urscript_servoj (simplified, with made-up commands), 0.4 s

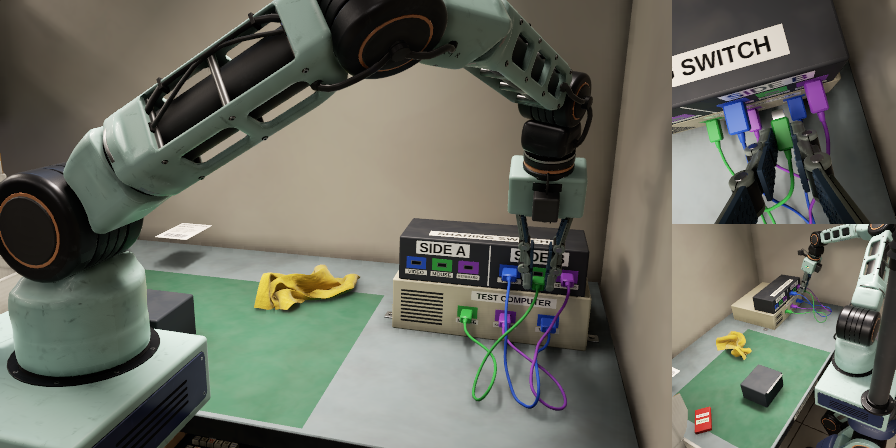R joints -88 -55 -116 86 -43 53 -25, 455 -450 960, 34 0 -94, 1 -100 1, 17. Torso joints 348. Base. Camera -460 -438 1282, 91 30 -27, 31 -95 -1
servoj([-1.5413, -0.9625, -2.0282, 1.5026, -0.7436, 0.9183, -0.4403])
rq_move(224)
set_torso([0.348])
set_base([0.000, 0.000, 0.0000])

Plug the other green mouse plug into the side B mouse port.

servoj([-1.5677, -0.9710, -2.0328, 1.4787, -0.7469, 0.9259, -0.4337])
rq_move(255)
set_base([0.000, 0.000, 0.0002])
